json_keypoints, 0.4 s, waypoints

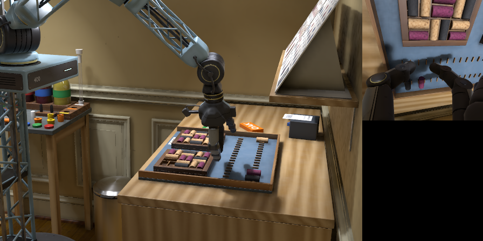R 823 -40 90, 7 18 -98, -7 98 18, 29, tips 0 -27 176, 30 125 157, 0 25 178, -30 125 157. Camera 1169 -1505 616, -30 91 -27, 95 31 1
{"arm": {"points": [814.5, -61.8, 208.0, 824.3, -63.5, 85.9, 820.9, -15.9, 94.6], "thumb": [0.0, -27.0, 176.2], "index": [30.3, 124.6, 157.0], "middle": [0.0, 24.8, 177.9], "ring": [-30.3, 124.8, 156.7]}}

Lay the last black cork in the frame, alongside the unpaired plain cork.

{"arm": {"points": [906.7, -78.3, 198.4, 926.6, -88.8, 78.0, 922.4, -40.6, 83.0], "thumb": [0.0, -27.1, 176.1], "index": [30.3, 124.9, 157.3], "middle": [0.0, 25.0, 177.9], "ring": [-30.3, 125.1, 156.3]}}
